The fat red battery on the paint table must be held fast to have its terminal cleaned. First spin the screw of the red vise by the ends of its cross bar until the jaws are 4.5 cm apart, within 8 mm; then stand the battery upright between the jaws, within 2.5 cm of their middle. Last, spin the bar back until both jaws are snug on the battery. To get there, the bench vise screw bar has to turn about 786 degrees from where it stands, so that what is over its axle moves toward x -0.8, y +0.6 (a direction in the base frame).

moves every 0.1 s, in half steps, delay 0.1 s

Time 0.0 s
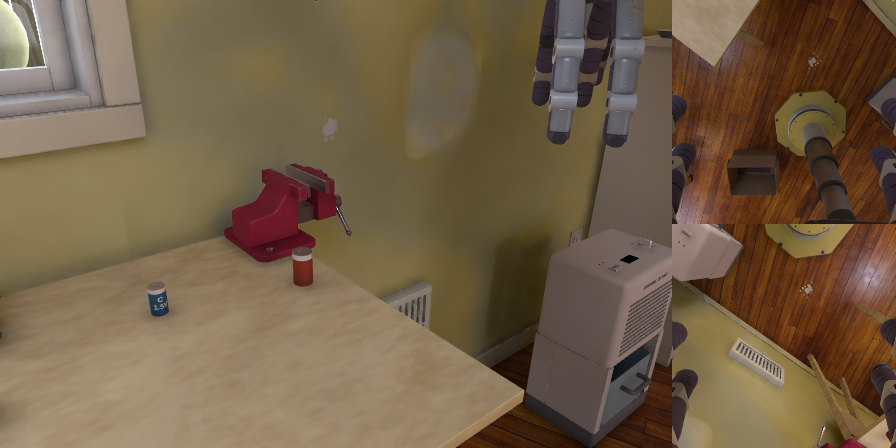C523 R621538515500600500475500403202t529383735i529616735m471616735r471384735e702429597 L576533427500600500525500597202t529617735i529383735m471383735r471617735e587471312

hold
Rt500512505i500494503m500494503r500506503
Rt500558516i500470511m500470511r500530511
Rt500608510i500436516m500436516r500564516
Rt500640483i500418511m500418511r500582511
Rt500617462i500428503m500428503r500571503
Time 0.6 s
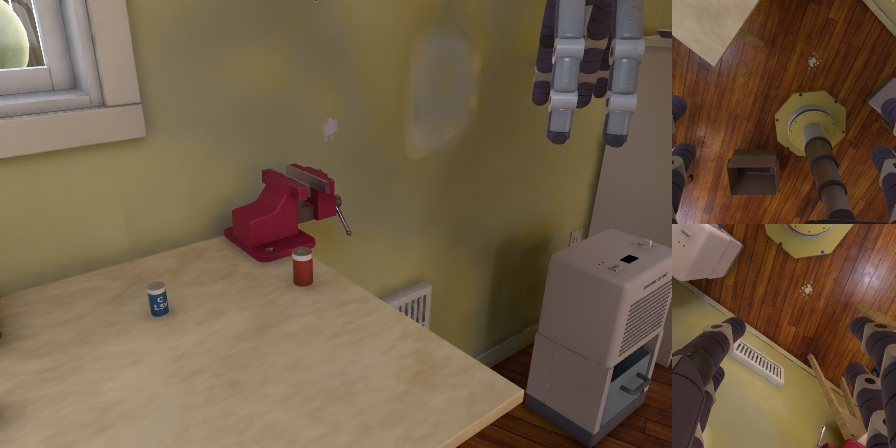C523 R621538515500600500475500403039t529494746i529559751m471559751r471441751e702429597 L576533427500600500525500597202t529617735i529383735m471383735r471617735e587471312

Rt500565468i500460499m500460499r500540499
Rt500531480i500488500m500491500r500509500
Rt498525482i500480498m500500499r500500499
Rt492510491i500462484m500485486r500512487
Rt480485500i500461458m500488459r500512458
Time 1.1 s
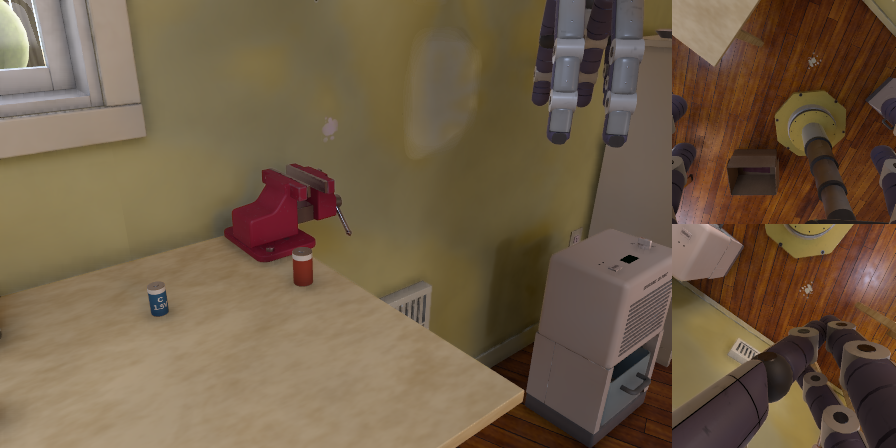C523 R621538515500600500475500403000t528533732i529548751m471516747r471483747e702429597 L576533427500600500525500597202t529617735i529383735m471383735r471617735e587471312

Rt477473502i500470430m500494434r500507434
Rt478465505i500472435m500508440r500494439
Rt492482501i500493461m500503465r500494468
Rt495491499i500506492m500505492
Rt498498499i500504495m500504496r500497495
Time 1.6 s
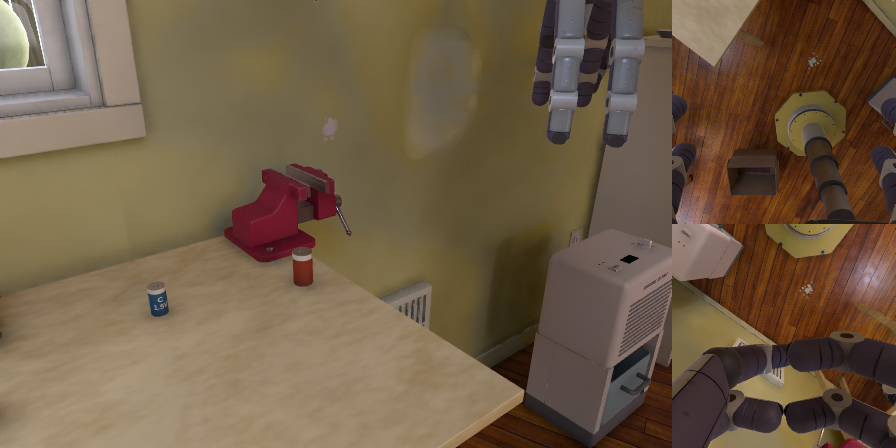C523 R621538515500600500475500403000t502500734i529517680m471514677r471484678e702429597 L576533427500600500525500597202t529617735i529383735m471383735r471617735e587471312

Rt499500499i500502494 Lt500499500i500501500m500501500r500499500
R495504502497500501500i500499495 L496502501t500488500i500512500m500512500r500488500
R489510507494502504500t500502500 L489504502499496502500
R475522517489504507500i500499499 L472508507499492504500t500490500i500511500m500511500r500489500
R459534526483506513500 L457512513500490506500t500494500i500511500m500511500r500489500
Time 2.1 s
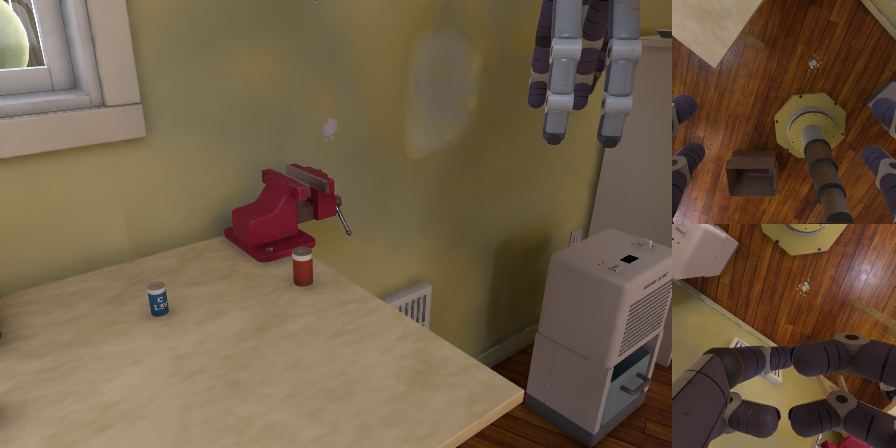C523 R618540516497600496474495404000t500501733i529519674m471518673r471482673e702431600 L573533428499600500522501598183t529604735i529396735m471396735r471604735e586471313

R446546532477506517500t500499501 L442518516499486508500t500495500i500511500m500511500r500489500
R440554534474506521500t500499502i500499499 L430522518499482510500t500494500i500511500m500511500r500489500e492496523
R438558532471506522500 L423522522500480513500t500493500i500511500m500511500r500489500e491494526
R441558530469506521500 L421524521499478515500t500492500i500511500m500511500r500489500e488496528
R441556524469504523500 L421526519499480516500t500492500i500511500m500511500r500489500e488498530
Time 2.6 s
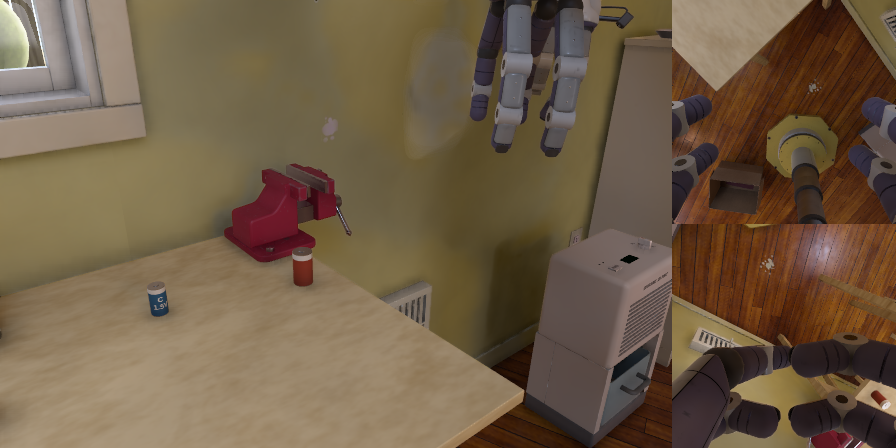C523 R601554523481594473471469410000t500500735i529518673m471518673r471482673e703447621 L554539432491600498505503600154t529593735i529414735m471414735r471586735e583471320

R442558520469504523500 L421530519499480516500t500492500i500511500m500511500r500489500e488500530
R444556516469506521500 L421530519499480516500t500491500i500504500m500504500r500496500e487500531
R444556515468508520500 L421532519500480517500t500491500i500504500m500504500r500495500e486502533
R443556512468510520500 L423532522501480515500t500491500i500504500m500504500r500496500e486504533
R442556509468510520500 L423534520500480517500t500502500i500501500m500501500r500499500e486504535
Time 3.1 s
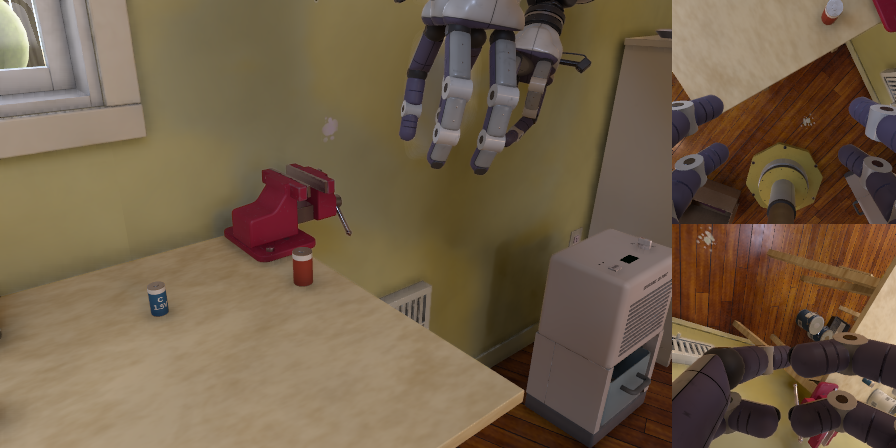C523 R584569525465579449475440424000t500500735i529518673m471518673r471482673e702470639 L532548437481598493484504599130t529579735i529424735m471424735r471576735e578472330

R438554508468512519500 L423536520499480516500t500495500i500512500m500512500r500488500e485506537
R433554509468514519500 L423538520499480516500t500496500i500501500m500501500r500499500e484508541
R429552509469516517500 L425540521500480517500t500494500e486508542
R427548511471518517500 L426542519500480517500i500496500m500496500
R425544510473520518500 L428544518500480517500
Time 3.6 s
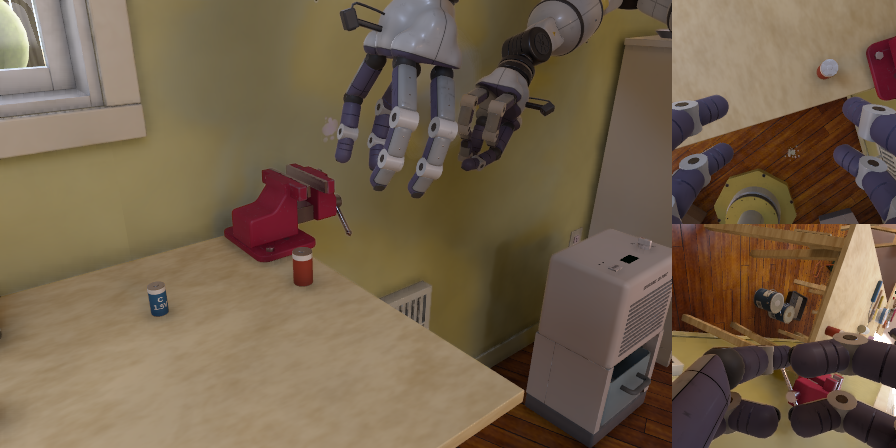C523 R565582526448557436477419447000t500500735i529518673m471518673r471482673e696496648 L510558442472595486464503593122t529575735i529427735m471427735r471573735e573475343

R420542512473522518500 L430548518501482515500
R416540515473524516500 L432550519499482515500
R418536518475524517500 L435552518499482516500
R419534519477526517500 L439552517500482517500e488516547
R419534521477526517500 L442554516500482517500e487520549
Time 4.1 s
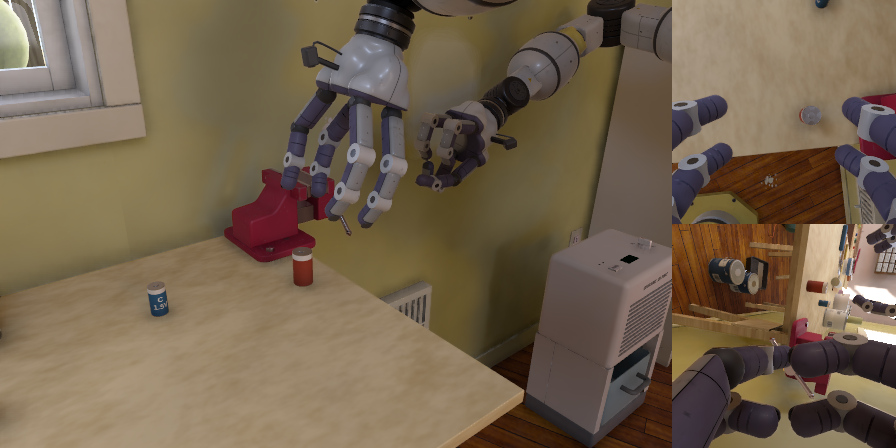C523 R542591530430534437480406471000t500500735i529518673m471518673r471482673e687520650 L492572446465591478447500585122t529574735i529427735m471427735r471574735e568481357

R419530519478526516500e465594490 L446554515500486513500
R427528521480524514500e467582486 L456552512501494509500e493520519
R441522518485522514500e469560485 L466540507e490522516
R461510510490516511500e477538488 L479522505e492518506
R478510507e484520490 L490514505
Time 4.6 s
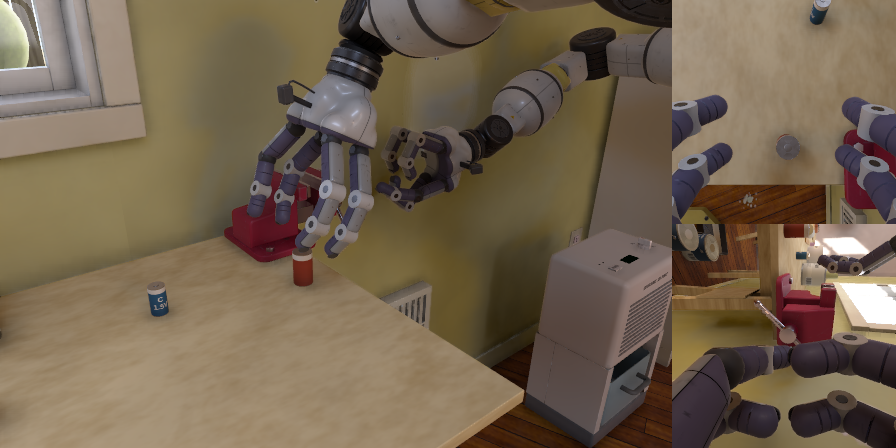C523 R523597534417517447487401489000t500500735i529518673m471518673r471482673e680540647 L480584449462589475441497581122t529574735i529427735m471427735r471574735e565488366

R490502503497506503500e491504495
Re496496499
hold
L498502499500500500500
hold
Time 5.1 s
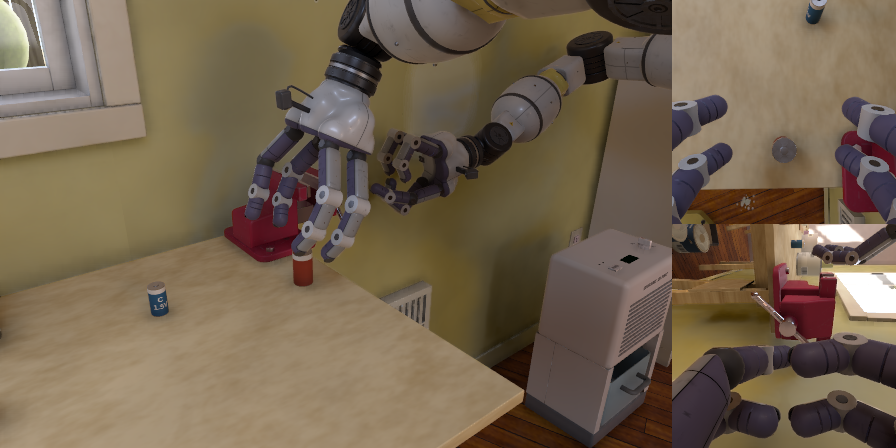C523 R522597535415515449488401491000t500500735i529518673m471518673r471482673e679540646 L480584449461589476441496581122t529574735i529427735m471427735r471574735e565488366

hold
R495498490 Lt500490500i500510500m500510500r500490500
R489494477 L500502500t500489500i500512500m500512500r500488500
R478492454 L500504500t500489500i500512500m500512500r500488500
R469490436e438468464 Lt500488500i500512500m500512500r500488500
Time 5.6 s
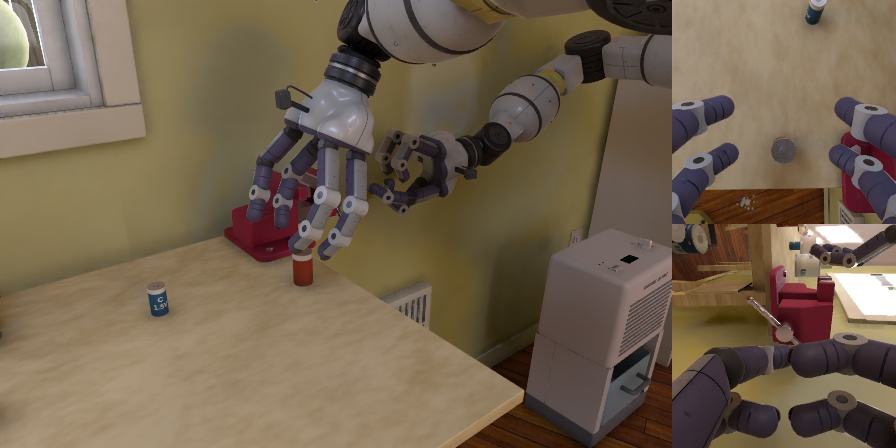C523 R520596530415515449488401491000t500500735i529518673m471518673r471482673e674539643 L480585449461589476441496581101t529563735i529437735m471437735r471563735e565488366

R461492423503500499500e422462450 L498504499t500488500i500512500m500512500r500488500
R455492423e423470446 L499506497t500488500i500512500m500512500r500488500
R458506432e430484446 L500508500t500487500i500512500m500512500r500488500
R463516447500500500500e442496453 L499506502t500487500i500513500m500513500r500488500
R474534470 L500510500t500498499i500502499m500502499r500498499
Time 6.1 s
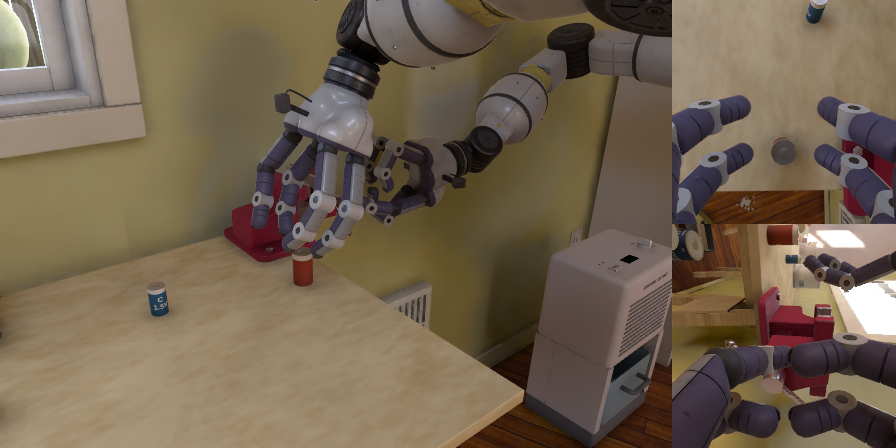C523 R509596511416515448488401490000t500500735i529518673m471518673r471482673e656535630 L480586449461589476441496581062t529543735i529456735m471456735r471545735e564489366

R481546487 L498510499t500492497i500512497m500512497r500488497
R485556507 L498510499t500496500i500504500m500504500r500495500
R481560523e503562497 L500510500t500491499i500512498m500512498r500489498
R470556543 L500510500500498500500t500484496i500522494m500522494r500479494
R458548561 L500510500t500502501i500498501m500498501r500501501
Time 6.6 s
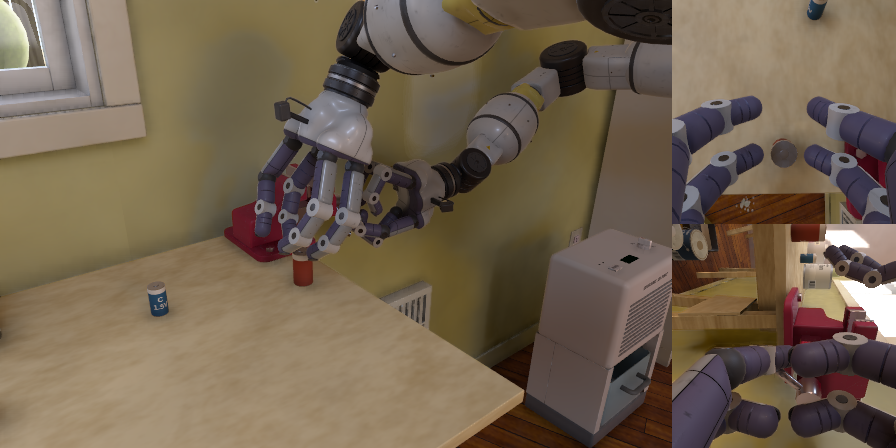C523 R503610512416515448488401490000t501504733i529518673m471518673r471482673e654549628 L479589449461589476441496581034t529531732i529471732m471471732r471530731e564490366

R448528577t498495502e525574507 L499510502t500507502
R448498582t498494502e529568508 L499510502
R454462577t497494501e532558511 L500506500
R463438565e526532511 L500506500
R479420542t497498499e507468515 L500508500
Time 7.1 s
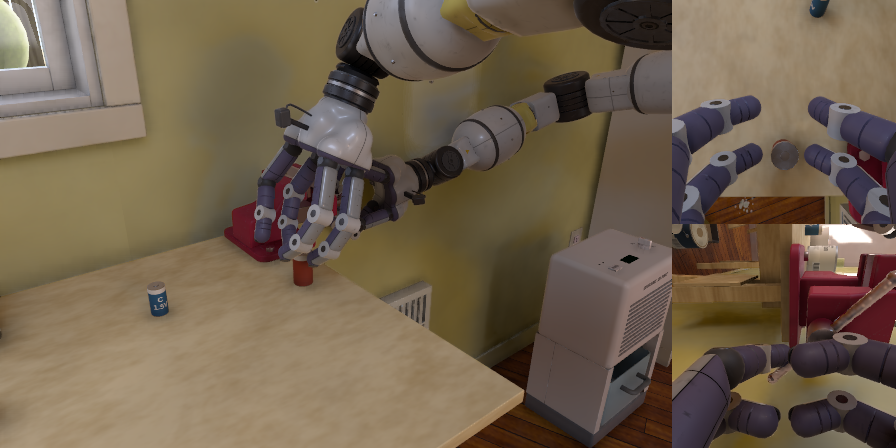C523 R491606529417516447487401490000t501494737i529518673m471518673r471482673e661566629 L479591449461589476441496580050t529538734i529463735m471463735r471537734e564491366

R498408518t498504497e495406521 L500506500
R516410491t498508496e487374519 L500504500
R532420469e489374513 L500502500
R548444447t500513495e488388504 L502502501
R561468428t501511496e487414495 Lt500496500i500505500m500505500r500496500
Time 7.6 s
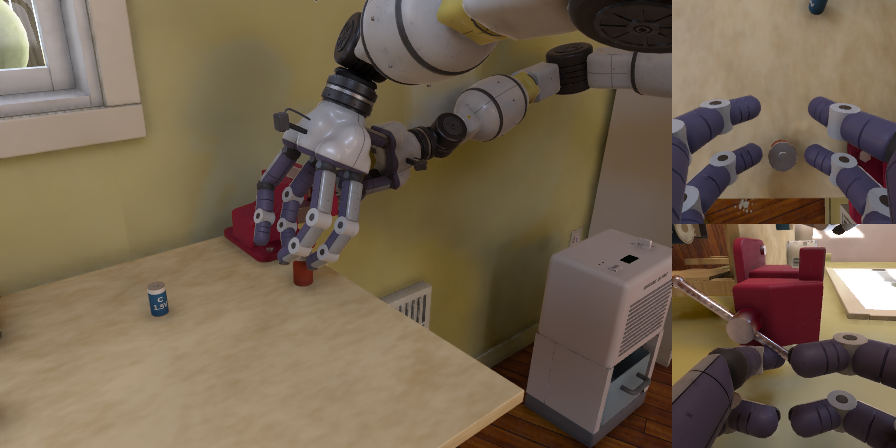C523 R495587525415515450488401491000t498493736i529518673m471518673r471482673e659540633 L479593450462589476441497580050t529538734i529463735m471462735r471537734e563492367

R559506421t501511496 Lt500488500i500512500m500512500r500488500
R553534425t501509497 L500500500t500488500i500512500m500512500
R540572444t501500500e484530486 L500506500t500488500i500512500m500512500r500488500
R523588465t500494502e489564488 Lt500500499i500502499m500502499r500498499
R503592492t500489504e502590494 Lt500495497i500510495m500512495r500488495
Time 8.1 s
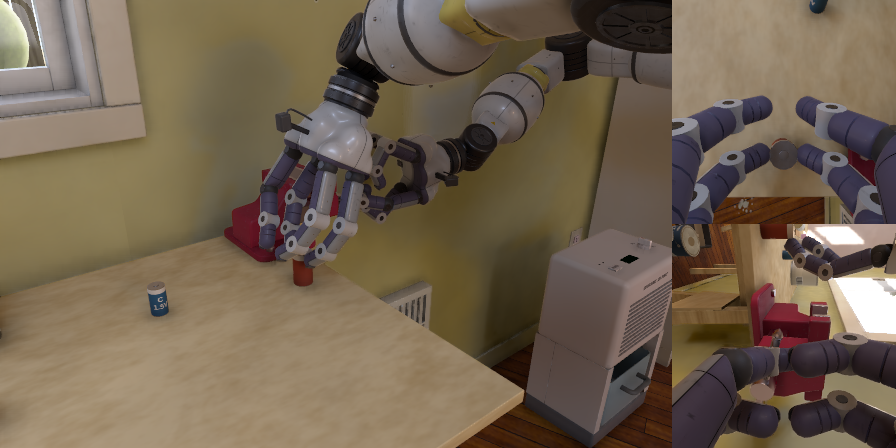C523 R507598511415516449488401490000t500511729i529518673m471518673r471482673e656539630 L480593449462589476441496580021t529523734i529477735m471473735r471528735e563492367

R484588516t500488504e511596498 L498500499t500488493i500520490m500524489r500475489
R467576541t500489504 Lt500479491i500530486m500535484r500465484
R453556562t500486505 L498500499t500485494i500521490
R448520577t500486505 Lt500493497i500511495m500531486r500468486
R449490580 L500498500t500499500i500503500m500524491r500476491
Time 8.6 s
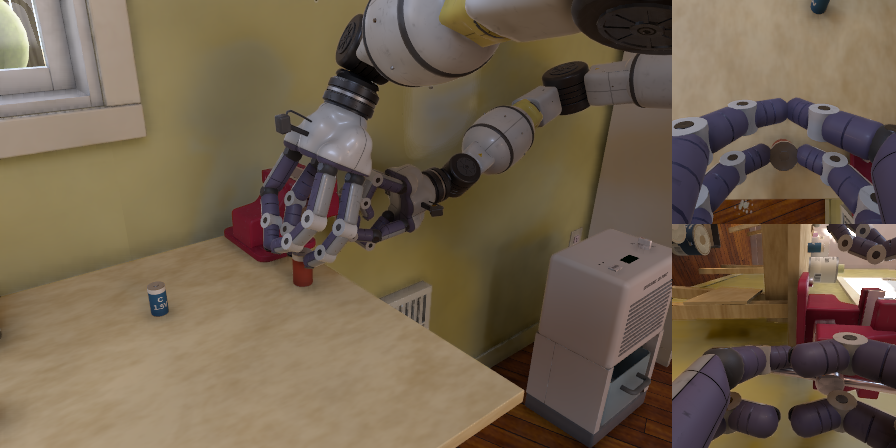C523 R498613521416516448488401490000t502497733i529518673m471518673r471482673e660563629 L479593449461589476441496580000t529513729i529493727m471474734r471526734e563492366

R456460573t499495501 L500488500t500505502i500495503m500516495r500484495
R466436562t498494501 L500476500t500510504i500487505m500507498r500492498
R482416538t498498500 L501456504t500513504i500482506m500502500r500498500
R500408513t498502499 L501438509t500502500i500497500m500513495r500487495
R520416486t498509497 L500422517t500487494i500517492m500527489r500473489
